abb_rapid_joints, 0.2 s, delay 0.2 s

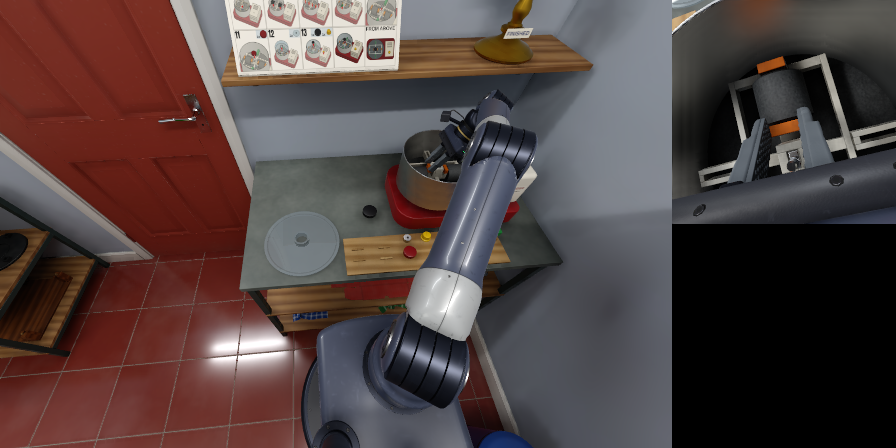R joints 32 69 31 26 96 58, 620 -233 189, 1 51 -86, 100 -2 0, 27. Torso joints 539. Base. Camera 13 145 773, 57 -6 -82, -11 -99 0
MoveAbsJ [31.9,69.4,30.6,26.3,96.2,58.5], vmax, fine, tool0;
g_MoveTo 26.9;
Set_torso [538.6];
Set_base [0.0,0.0,0.0];

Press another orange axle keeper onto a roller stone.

MoveAbsJ [31.9,70.0,31.1,26.2,95.2,58.1], vmax, fine, tool0;
g_MoveTo 15.9;
